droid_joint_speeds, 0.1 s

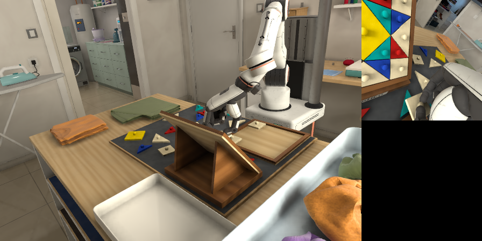R joints -28 18 98 -63 74 78, 632 154 57, 0 0 -100, 62 -79 0, 1, tips 24 50 155, 26 81 157, 9 63 94, -14 60 84, -31 58 76. Torso joints 372. Base. Camera 1250 775 510, -53 -75 -40, -79 61 -10

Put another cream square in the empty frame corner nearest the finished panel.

[-0.39, 0.09, -0.12, -0.06, 0.26, 0.17, 1.00, 0.000, 0.000, 0.000, 0.000, 0.000, 0.000, 0.000, 0.000, 0.000, 0.000, 0.000, 0.000, 0.000, 0.000, 0.000, 0.000, 0.000, 0.000, 0.00]
